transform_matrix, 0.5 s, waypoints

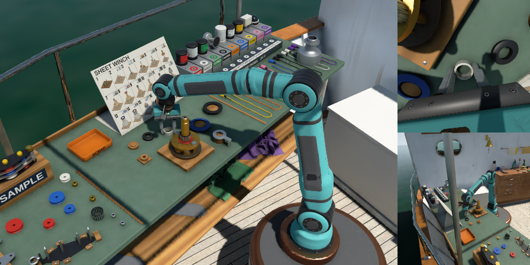R 637 366 17, 0 0 -100, 44 90 0, 40. Base. Camera -597 1037 1168, 64 -43 -64, -56 -83 0
matrix: -0.898 0.440 -0.002 0.637 0.440 0.898 -0.001 0.366 0.002 -0.002 -1.000 0.017; gripper: 0.040
base: 0.000 0.000 0.000

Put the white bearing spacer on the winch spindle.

matrix: -0.898 0.440 -0.003 0.637 0.440 0.898 -0.001 0.366 0.002 -0.002 -1.000 0.087; gripper: 0.030
